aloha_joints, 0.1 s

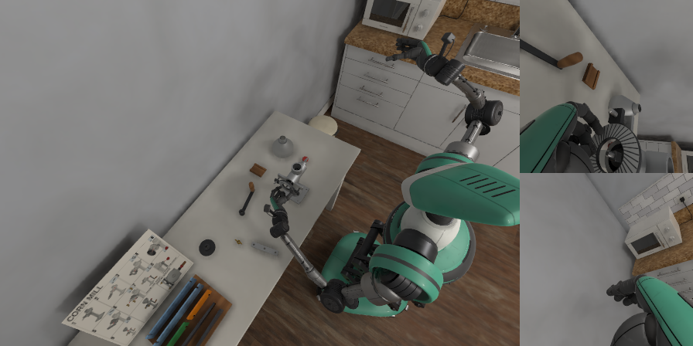R joints 39 99 20 121 60 -90 131, 404 -442 625, 96 6 -27, 6 -100 -2, 96, tips 15 -12 123, 21 106 124, 4 106 125, -13 107 122, -28 104 102. L joints 23 24 -11 101 76 -61 74, 545 75 200, 1 -100 1, -82 0 58, 36, tips 15 -12 112, 15 -82 113, 6 -43 74, -10 -41 66, -21 -39 60. Torso joints 300. Base. Camera 241 527 1257, 37 -36 -86, -80 -59 -9
[0.406, 0.426, -0.185, 1.755, 1.330, -1.056, 1.298, 0.38, 0.015, -0.012, 0.112, 0.015, -0.082, 0.113, 0.006, -0.043, 0.074, -0.010, -0.041, 0.066, -0.021, -0.039, 0.060, 0.673, 1.734, 0.349, 2.107, 1.041, -1.577, 2.295, 1.00, 0.015, -0.012, 0.123, 0.021, 0.106, 0.124, 0.004, 0.106, 0.125, -0.013, 0.107, 0.122, -0.028, 0.104, 0.102, 0.300, 0.000, 0.000, 0.000]

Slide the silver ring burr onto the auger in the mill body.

[0.411, 0.417, -0.198, 1.759, 1.314, -1.050, 1.311, 0.38, 0.015, -0.011, 0.113, 0.015, -0.083, 0.114, 0.006, -0.043, 0.074, -0.010, -0.041, 0.065, -0.021, -0.039, 0.059, 0.674, 1.732, 0.348, 2.107, 1.041, -1.578, 2.294, 1.00, 0.015, -0.012, 0.123, 0.021, 0.106, 0.124, 0.004, 0.106, 0.125, -0.013, 0.107, 0.122, -0.028, 0.104, 0.102, 0.300, 0.000, 0.000, 0.000]
